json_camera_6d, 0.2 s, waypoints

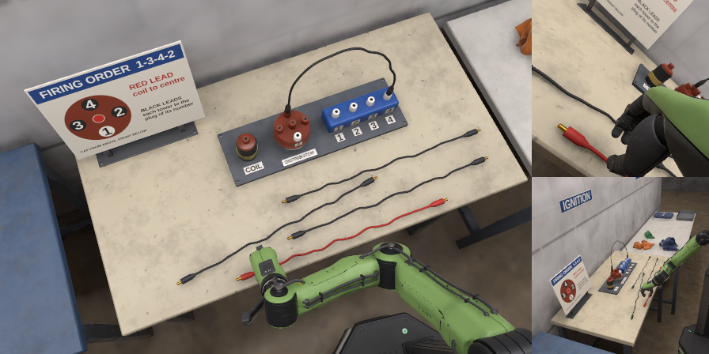R -4 233 1169, 9 26 96, -36 -89 27, 23, tips 15 28 125, 24 66 126, 6 66 126, -10 40 66. Base. Camera 1242, 0 -32 -95
{"arm": {"position": [-0.004, 0.233, 1.169], "rotation": [-0.927, 0.375, -0.014, -0.365, -0.891, 0.270], "gripper": 0.023, "thumb": [0.015, 0.028, 0.125], "index": [0.024, 0.066, 0.126], "middle": [0.006, 0.066, 0.126], "ring": [-0.010, 0.040, 0.066]}, "base": [0.000, 0.000, 0.000]}

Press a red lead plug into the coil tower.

{"arm": {"position": [-0.013, 0.236, 1.170], "rotation": [-0.926, 0.377, -0.014, -0.367, -0.891, 0.266], "gripper": 0.024, "thumb": [0.014, 0.027, 0.125], "index": [0.024, 0.066, 0.126], "middle": [0.005, 0.065, 0.126], "ring": [-0.010, 0.040, 0.065]}, "base": [0.000, 0.000, 0.000]}
